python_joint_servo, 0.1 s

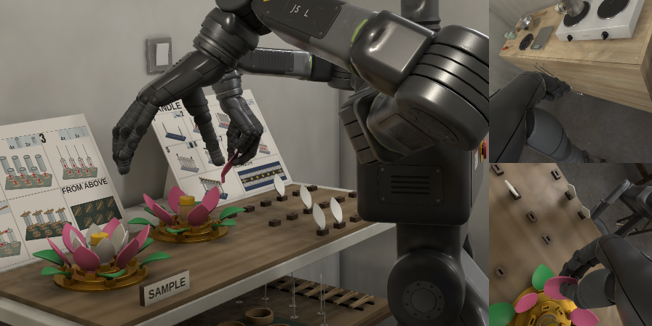R joints 96 55 -87 93 102 -108 -140, 445 -321 172, 38 0 -92, -92 -2 -38, 0, tips 15 41 124, 24 54 125, 7 53 126, -10 42 56, -22 42 51. L joints 66 119 -29 137 96 -85 57, 243 424 317, 0 0 -100, -87 -50 0, 96, tips 15 12 123, 21 -106 124, 4 -106 125, -13 -107 122, -28 -104 102. Torso joints 320. Base. Camera -193 1332 504, 34 -92 -19, -94 -34 -3
right.servo_j([1.671, 0.953, -1.518, 1.629, 1.785, -1.886, -2.441])
right.gripper.move(0.000)
right.move_thumb(0.015, 0.041, 0.124)
right.move_index(0.024, 0.054, 0.125)
right.move_middle(0.007, 0.053, 0.126)
right.move_ring(-0.010, 0.042, 0.056)
right.move_little(-0.022, 0.042, 0.051)
left.servo_j([1.156, 2.079, -0.506, 2.394, 1.678, -1.490, 0.989])
left.gripper.move(0.096)
left.move_thumb(0.015, 0.012, 0.123)
left.move_index(0.021, -0.106, 0.124)
left.move_middle(0.004, -0.106, 0.125)
left.move_ring(-0.013, -0.107, 0.122)
left.move_little(-0.028, -0.104, 0.102)
torso.move(0.320)
base.move(0.000, 0.000, 0.000)

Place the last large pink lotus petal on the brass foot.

right.servo_j([1.677, 0.881, -1.566, 1.656, 1.773, -1.848, -2.523])
right.move_thumb(0.016, 0.052, 0.120)
right.move_index(0.023, 0.049, 0.123)
right.move_middle(0.006, 0.048, 0.122)
right.move_little(-0.022, 0.041, 0.051)
left.servo_j([1.157, 2.078, -0.507, 2.395, 1.678, -1.490, 0.990])
